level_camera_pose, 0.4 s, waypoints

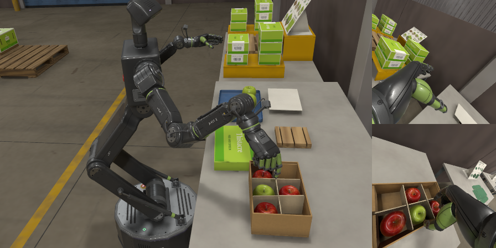R 220 684 877, 0 100 2, 62 1 -79, 43, tips 15 7 125, 15 87 126, 6 43 74, -10 40 66, -22 39 60. L 149 603 1991, 85 22 -48, -52 18 -83, 96, tips 15 12 123, 21 -106 124, 4 -106 125, -13 -107 122, -28 -104 102. Base. Camera 1693, -3 50 87, 100 5 0
R555671469500600502562501421043t500500500i500500500m500500500r500500500l500500500 L537651748585522452448518417096t500500500i500500500m500500500r500500500l500500500 B500500500

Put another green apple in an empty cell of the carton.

R555671470500600502562501421043 B498494513
